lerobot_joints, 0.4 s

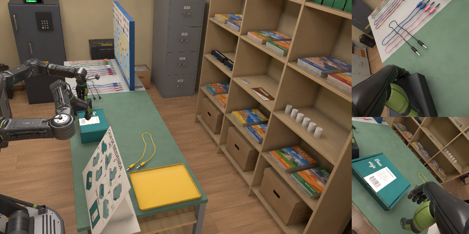R joints 93 18 -82 112 64 -91 77, 434 30 1038, -8 -3 -100, 97 24 -8, 50, tips 15 14 124, 21 79 125, 4 79 125, -12 80 122, -28 82 110. L joints 80 61 -84 88 67 -95 112, 498 423 922, -3 -29 -96, -6 -96 29, 96, tips 15 13 123, 21 -98 126, 4 -103 126, -13 -105 122, -28 -104 102. Torso joints 427. Base. Camera 376 -1385 1899, 34 78 -52, 93 -36 7
{"right_j1.pos": 92.6, "right_j2.pos": 18.2, "right_j3.pos": -81.7, "right_j4.pos": 111.5, "right_j5.pos": 63.6, "right_j6.pos": -91.3, "right_j7.pos": 77.4, "right_grip.pos": 52, "right_thumb_x.pos": 15.3, "right_thumb_y.pos": 14.5, "right_thumb_z.pos": 124.3, "right_index_x.pos": 21.2, "right_index_y.pos": 79.2, "right_index_z.pos": 125.4, "right_middle_x.pos": 3.8, "right_middle_y.pos": 79.2, "right_middle_z.pos": 125.1, "right_ring_x.pos": -12.2, "right_ring_y.pos": 80.0, "right_ring_z.pos": 121.9, "right_little_x.pos": -27.6, "right_little_y.pos": 81.8, "right_little_z.pos": 109.5, "left_j1.pos": 80.4, "left_j2.pos": 61.1, "left_j3.pos": -84.3, "left_j4.pos": 87.6, "left_j5.pos": 66.8, "left_j6.pos": -95.5, "left_j7.pos": 112.4, "left_grip.pos": 100, "left_thumb_x.pos": 15.2, "left_thumb_y.pos": 12.6, "left_thumb_z.pos": 122.9, "left_index_x.pos": 20.7, "left_index_y.pos": -97.7, "left_index_z.pos": 126.5, "left_middle_x.pos": 3.6, "left_middle_y.pos": -102.8, "left_middle_z.pos": 126.1, "left_ring_x.pos": -12.5, "left_ring_y.pos": -105.2, "left_ring_z.pos": 122.3, "left_little_x.pos": -27.6, "left_little_y.pos": -103.8, "left_little_z.pos": 102.5, "t1.pos": 427.0, "forward.pos": 0.0, "left.pos": 0.0, "turn_left.pos": 0.0}

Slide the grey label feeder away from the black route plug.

{"right_j1.pos": 93.3, "right_j2.pos": 19.5, "right_j3.pos": -80.7, "right_j4.pos": 111.3, "right_j5.pos": 65.1, "right_j6.pos": -91.7, "right_j7.pos": 76.3, "right_grip.pos": 43, "right_thumb_x.pos": 15.3, "right_thumb_y.pos": 18.5, "right_thumb_z.pos": 124.3, "right_index_x.pos": 21.2, "right_index_y.pos": 74.2, "right_index_z.pos": 125.4, "right_middle_x.pos": 3.8, "right_middle_y.pos": 74.2, "right_middle_z.pos": 125.1, "right_ring_x.pos": -12.2, "right_ring_y.pos": 75.0, "right_ring_z.pos": 121.9, "right_little_x.pos": -27.6, "right_little_y.pos": 77.8, "right_little_z.pos": 109.5, "left_j1.pos": 80.6, "left_j2.pos": 61.0, "left_j3.pos": -83.8, "left_j4.pos": 87.5, "left_j5.pos": 67.6, "left_j6.pos": -95.8, "left_j7.pos": 112.5, "left_grip.pos": 99, "left_thumb_x.pos": 15.6, "left_thumb_y.pos": 13.5, "left_thumb_z.pos": 122.2, "left_index_x.pos": 20.7, "left_index_y.pos": -94.4, "left_index_z.pos": 126.5, "left_middle_x.pos": 3.7, "left_middle_y.pos": -103.2, "left_middle_z.pos": 125.4, "left_ring_x.pos": -13.6, "left_ring_y.pos": -100.3, "left_ring_z.pos": 123.2, "left_little_x.pos": -29.3, "left_little_y.pos": -101.6, "left_little_z.pos": 103.5, "t1.pos": 427.0, "forward.pos": 0.0, "left.pos": 0.2, "turn_left.pos": 0.0}
